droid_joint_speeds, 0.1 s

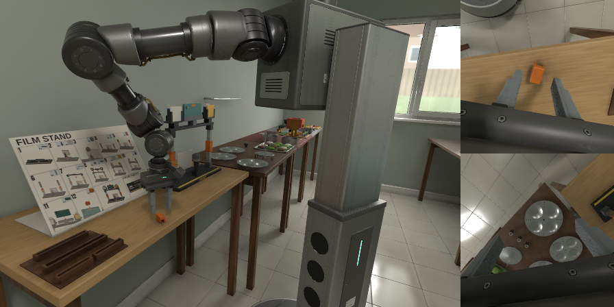R joints 116 30 -116 99 -74 20 157, 543 -249 370, 0 0 -100, 0 100 0, 110. L joints 65 76 -123 122 -39 -33 134, 230 448 52, -1 0 -100, -19 98 1, 44. Torso joints 857. Camera -523 672 417, 82 -52 -23, -53 -85 4

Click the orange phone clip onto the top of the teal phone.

[0.00, 0.00, 0.00, 0.00, 0.00, 0.00, 0.01, 0.00, -0.04, -0.02, -0.01, -0.05, 0.07, 0.01, -0.04, 0.60, 0.000]
